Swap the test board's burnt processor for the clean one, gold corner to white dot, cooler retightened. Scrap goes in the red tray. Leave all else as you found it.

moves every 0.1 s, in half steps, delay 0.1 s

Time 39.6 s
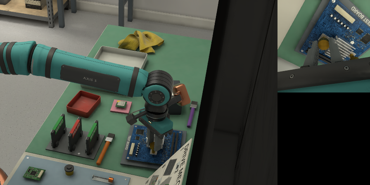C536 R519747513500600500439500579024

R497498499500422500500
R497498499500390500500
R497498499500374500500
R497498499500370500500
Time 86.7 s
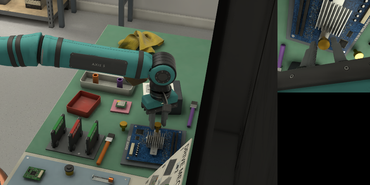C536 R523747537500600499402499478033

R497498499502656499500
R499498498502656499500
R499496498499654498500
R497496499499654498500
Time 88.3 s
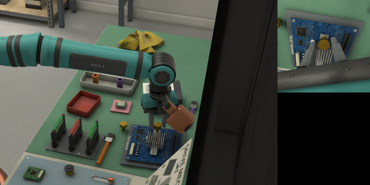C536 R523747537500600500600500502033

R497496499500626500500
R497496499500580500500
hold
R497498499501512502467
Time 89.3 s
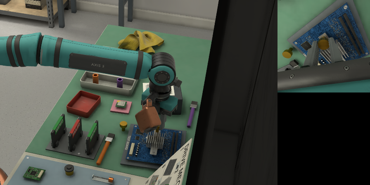C536 R523747537500600500586500449024

R497498499500384500500
R497498499500358500500
R497498499500350500500
R497498499500346500500
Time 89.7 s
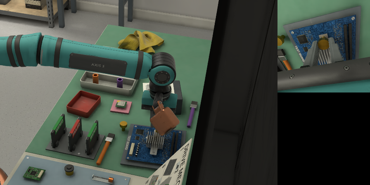C536 R523747537500600500600500504024

R497498499500346500500
R497498499500346500500
R497498499500344500500
R497498499500344500500
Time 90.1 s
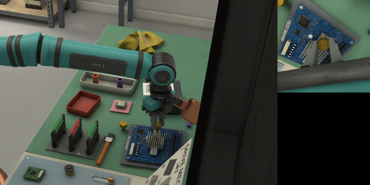C536 R523747537500600500565500576024

R497498499500344500500
R497498499500346500500
R497498499500346500500
R496498497500346500500
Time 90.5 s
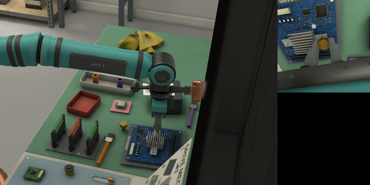C536 R523747537500600500486500599024

R496498497500344500500
R496498497500344500500
R496498497500344500500
R496498497498346501500
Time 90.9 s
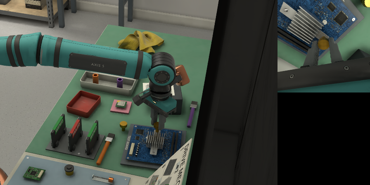C536 R523747538501600500417500556024

R496496497498346501500
R496496497498346501500
R496496497498344501500
R498494496500344500500
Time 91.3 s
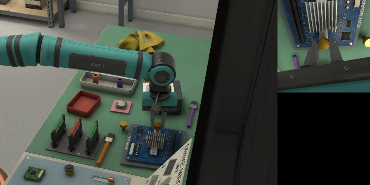C536 R523747538500600500403500477024

R499494498500344500500
R499494498500346500500
R499494498499374498500
R497496499497420499500
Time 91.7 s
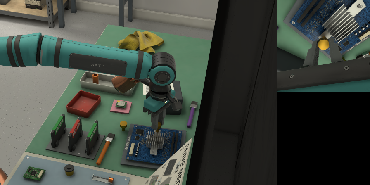C536 R523746537500600501452501412024

R497496499497462499500
hold
hold
hold
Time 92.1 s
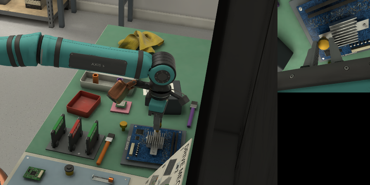C536 R523746537500600500475500403024

R499494498
R499482498
R496470500500504500500
R479464511500524500500
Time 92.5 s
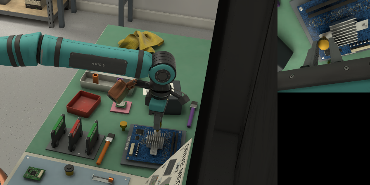C536 R523745537500600500475500403024

R459464524500552500500
R436472541502584499500
R419480552502608499500
R409486560502622499500
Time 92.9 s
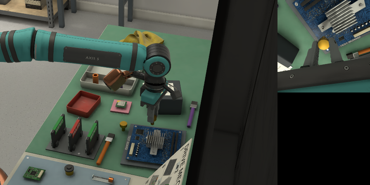C536 R515740543500600500442500418024

R405494564500630500500
R405506564500632500500
R406518562502630499500
R414542555502618499500
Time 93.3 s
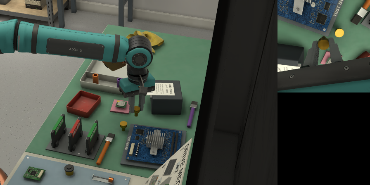C536 R501741553500600499403500475024

R425560547502600499500
R449566532502568499500
R471558518502540499500
R486544508
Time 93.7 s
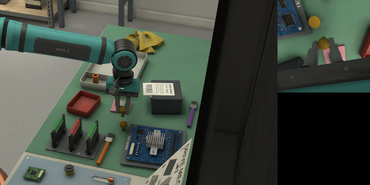C536 R492750559500600500402500519024

R494532501
R496518500
R497508499
hold
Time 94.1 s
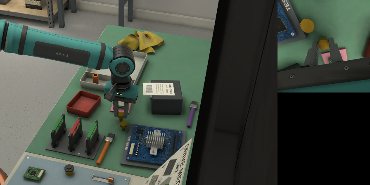C536 R491755559500600500402500522024

hold
R497498499500500500513
hold
hold
hold
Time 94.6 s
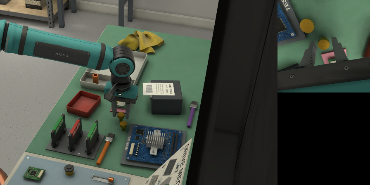C536 R491755559500600500402500522037

R499486498
R499466498
R510442485500516500500
R529422464500544500500
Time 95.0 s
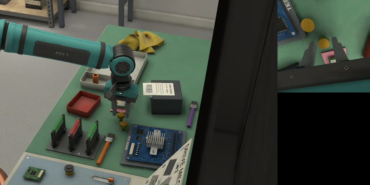C536 R492751559500600500403500523037

R552424436500578500531
R572440414500608500500
R584462398500626500500
R589478391500636500500
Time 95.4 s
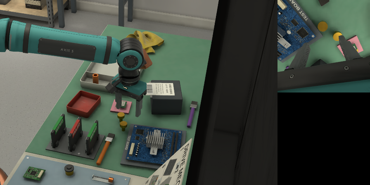C536 R501742548500600500425500566068

R591492390500638500500
R589500391499636498500
R580508403497620499500
R562516421497594499500
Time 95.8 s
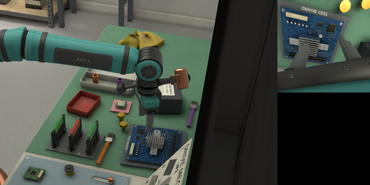C536 R515741532500600501487499599068

R540516447497564499500
R521512471
hold
hold
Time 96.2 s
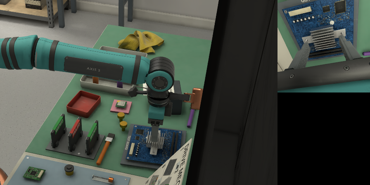C536 R521743525500600500515500599068

hold
R499498498500500500500
hold
R497506499
R498522501
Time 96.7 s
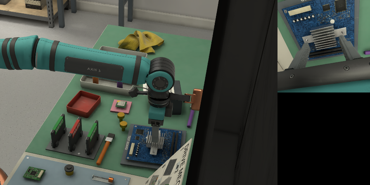C536 R521744525500600500516500599068

R498536501
R500542500
R499534498
R497522499
